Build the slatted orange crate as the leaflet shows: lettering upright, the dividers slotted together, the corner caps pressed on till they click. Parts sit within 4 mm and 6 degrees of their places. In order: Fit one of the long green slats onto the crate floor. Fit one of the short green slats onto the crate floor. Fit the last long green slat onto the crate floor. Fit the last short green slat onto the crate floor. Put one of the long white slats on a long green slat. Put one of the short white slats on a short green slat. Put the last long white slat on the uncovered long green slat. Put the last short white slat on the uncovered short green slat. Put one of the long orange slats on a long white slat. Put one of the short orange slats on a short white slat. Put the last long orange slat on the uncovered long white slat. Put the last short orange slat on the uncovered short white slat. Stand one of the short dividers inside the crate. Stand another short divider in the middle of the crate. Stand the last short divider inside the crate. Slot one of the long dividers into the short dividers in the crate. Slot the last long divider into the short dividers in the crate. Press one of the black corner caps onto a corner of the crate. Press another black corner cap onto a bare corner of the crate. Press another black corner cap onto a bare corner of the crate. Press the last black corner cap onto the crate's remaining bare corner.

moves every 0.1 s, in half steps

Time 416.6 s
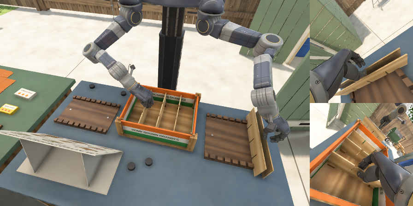C547 R491667402505600496597494475000t515538624i524553625m508553625r490543556l478542551e414629467 L627661350500600500403500524013t515467624i523440625m506439625r490460566l479461559e628596429

R499498503t500498500i500503500m500503500 L499520503
Rt500497500i500504500m500504500 L499518503
R499494503t500494500i500508500m500509500r500499502l500499501 L499518503
R499468503r500496504l501497503 L499518503
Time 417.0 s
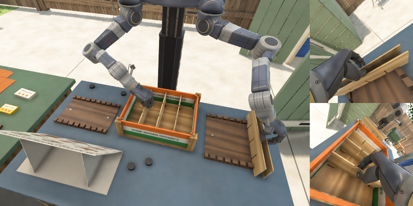C547 R491667402505600496597494475008t515534624i524557625m508558626r490543556l478541551e414629467 L627666350500600500403500524013t515467624i523440625m506439625r490460566l479461559e628599429

R497438504t500497500m499505500r500499505l500498505 L499516503t500496500i500503500m500504500
R495416503500502500500r500499503l500499503e487458480 L499510503t500495500i500504500m500505500
R488412507500506500500r500500506l500500502e481452485 Li500504500m500505500
R465432514503516501500l501500502 L499498503t500495500i500505500m500505500
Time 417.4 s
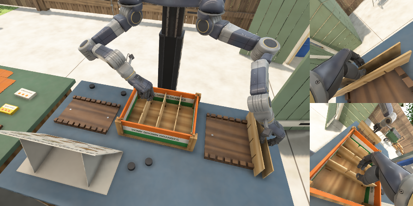C547 R490651402505600495596494473017t515531624i524562625m507563625r490541561l478539555e411621464 L627668350500600500403500524005t515463624i523443625m506443625r490460566l479461559e627600429

R442460522503528501500r500499505 Lt500496500i500505500m500505500
R430484526502534499500i499501500r500500502 Lt500496500i500505500m500505500
R428496527502534499500l500500502 Lt500496499i500501500m500502499
R427500525503534501500e475504568 Lt501488496i499504498m500504497r500500498l500500499
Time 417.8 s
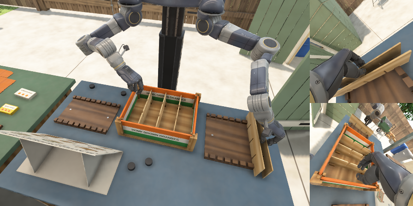C547 R476645407504600496587495451017t515531624i524563625m507563625r490540566l479539557e405621477 L627668350500600500403500524001t515462625i524446626m506446626r490460566l479461559e627601429

R429500524503534501500l500500502e478500569 L499496503t502480492i498507496m499508495r500500497l500500497
R429500524503534501500 L499484503t502480491i498509496m499509495l501500497
R429498524503534501500 L499466503t502480492i498510496m499511495r500500497e502480499
R428498527503534501500 L498448501r500500497l501499498e503468496
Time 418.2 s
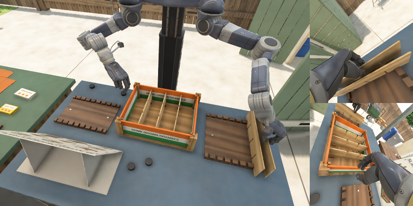C547 R460645412503600497571496430017t515531624i523563625m507563625r490540566l479539559e401622492 L627665350500600500403500524000t515460624i524446625m506446626r490460563l479461556e628599429

R428500527502534504500 L499434503l500500498
R429500524502534504500 L499418503r500500497l500500498
R429498524503534501500 L498404501r500499497l500500498
R427500525503534501500e505498556 L493398504500502500500e500448500
